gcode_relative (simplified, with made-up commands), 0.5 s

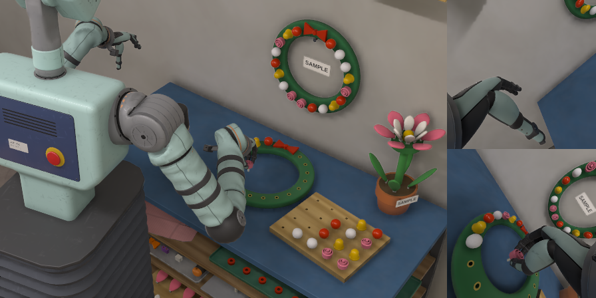R 448 -304 785, 11 -10 -99, 99 -5 11, 13, tips 13 26 104, 19 51 104, 5 52 104. L 570 146 971, 25 -5 -97, -95 16 -26, 81, tips 13 10 103, 18 -89 104, 3 -90 105. Base. Camera -930 -814 2021, 72 31 -63, 39 -92 0

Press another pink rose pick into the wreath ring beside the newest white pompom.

T1 G91 G1 X-26.7 Y41.2 Z-23.5 A-0.1 B-0.3 C-9.7 S0.2
T2 G91 G1 X-0.1 Y0.9 Z-0.1
